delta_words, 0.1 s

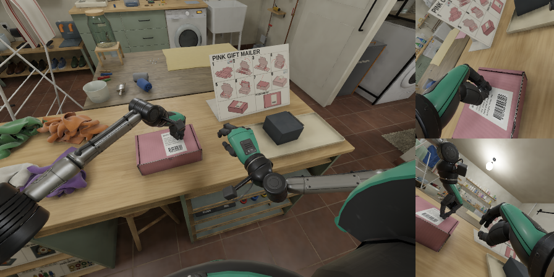R 56 411 378, -31 65 70, -26 -76 59, 15, tips 15 32 124, 24 62 125, 6 62 125, -10 40 66, -21 39 59. L -107 489 464, 1 100 1, -47 1 -88, 0, tips 13 -41 122, 24 -48 125, 5 -50 125, -10 -42 60, -22 -40 55. Base. Head -19 46. Camera 572, 1 73 68, 100 -1 0

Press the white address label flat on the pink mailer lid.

R right 0 open 1t500499500i500500500m500499500r500500500l500500500 L left 1 up 6 tipaway 0t499498499i500501500m500500500r500500499l500500500 B500500500 E500500
